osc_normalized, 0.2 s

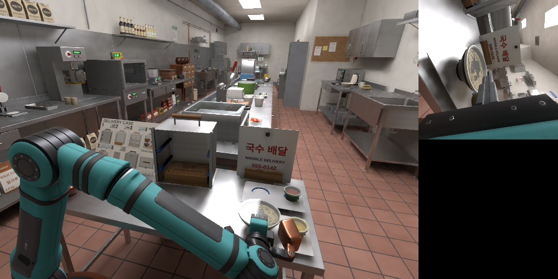R 158 -762 135, 96 -20 -18, 18 -4 98, 0. Base. Camera -412 -630 634, 93 5 -36, 6 -100 1

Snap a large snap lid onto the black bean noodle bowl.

[0.216, -0.051, -0.049, 0.039, 0.178, 0.002, 1.00, 0.000, 0.000, 0.000]
